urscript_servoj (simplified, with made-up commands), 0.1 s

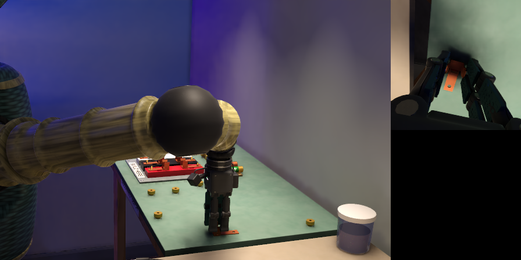R joints 126 57 49 124 -80 -72 -108, 601 -269 35, 0 -1 -100, 22 98 -1, 30. Torso joints 563. Base. Camera -19 -1398 621, 42 87 -26, 90 -43 3
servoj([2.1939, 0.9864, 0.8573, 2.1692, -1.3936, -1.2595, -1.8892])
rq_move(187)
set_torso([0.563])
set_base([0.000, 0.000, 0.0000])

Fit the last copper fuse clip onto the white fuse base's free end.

servoj([2.2067, 0.9850, 0.8609, 2.1686, -1.3800, -1.2679, -1.8918])
rq_move(195)
set_base([0.000, 0.000, 0.0001])
